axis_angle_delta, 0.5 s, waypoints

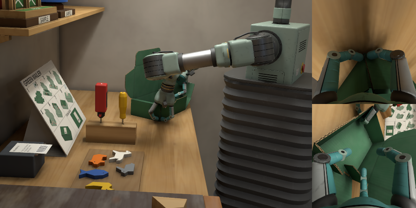R 554 -138 954, 15 83 -53, 86 16 48, 67, tips 0 -42 144, 36 21 145, -36 19 144. L 492 66 865, 20 -2 -98, 54 84 9, 12, tips 0 17 131, 8 -6 129, -13 -8 133. Base. Camera -312 1636 1438, 45 -85 -27, -88 -48 5

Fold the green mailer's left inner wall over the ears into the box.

right position: -0.3 0.1 -1.1; rotation: 0.43 0.89 0.12 1.7; gripper: 7.2; thumb: 0.0 -0.2 0.0; index: 0.0 0.0 0.0; middle: -0.9 -0.5 0.1
left position: 0.2 -0.2 0.7; rotation: -0.96 -0.03 -0.26 7.5; gripper: 0.0; thumb: 0.0 -1.4 -0.8; index: -1.5 0.9 -1.3; middle: 1.9 1.2 -1.6
base: 0.0 0.0 0.0
